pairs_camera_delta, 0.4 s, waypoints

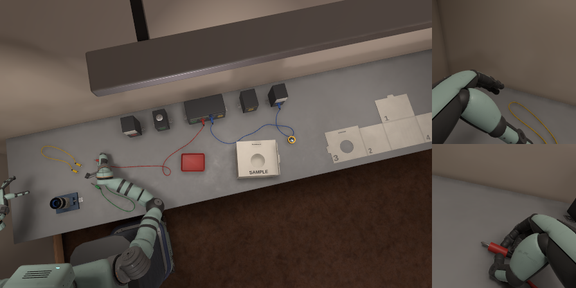R -644 90 1520, -53 11 84, 10 -98 19, 4, tips 15 26 91, 15 48 92, 5 37 62. L -914 193 1278, 52 -46 72, 75 65 -13, 81, tips 13 10 103, 18 -89 104, 3 -89 105. Base. Camera 1510, 0 -19 -98

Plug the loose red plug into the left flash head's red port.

R: position x=+0 y=-2 z=-10 rotation rx=+0.0 ry=+0.0 rz=+0.1 grip=-3 thumb thumb_x=+3 thumb_y=+22 thumb_z=-14 index index_x=+5 index_y=-19 index_z=-16 middle middle_x=+0 middle_y=+0 middle_z=-3 | L: position x=+1 y=+0 z=+0 rotation rx=+0.3 ry=+0.1 rz=+0.0
